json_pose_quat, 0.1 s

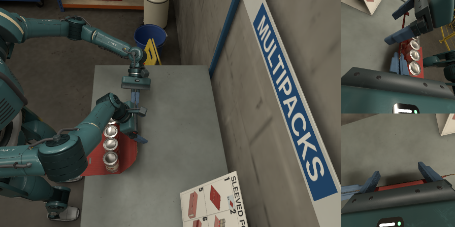R 524 -8 987, 53 2 -85, 3 -100 -1, 104. L 491 89 980, -9 -82 -56, -98 -2 18, 1. Base. Camera 513 -471 1878, 12 50 -86, 99 -8 9
{"right": {"position": [0.524, -0.008, 0.987], "rotation": [0.009, -0.961, -0.011, -0.276], "gripper": 0.104}, "left": {"position": [0.491, 0.089, 0.980], "rotation": [0.381, 0.661, -0.586, 0.273], "gripper": 0.001}, "base": [0.000, 0.000, 0.000]}

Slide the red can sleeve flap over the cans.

{"right": {"position": [0.529, -0.007, 0.976], "rotation": [0.008, -0.966, -0.011, -0.258]}, "left": {"position": [0.492, 0.089, 0.981], "rotation": [0.377, 0.662, -0.588, 0.273], "gripper": 0.022}}
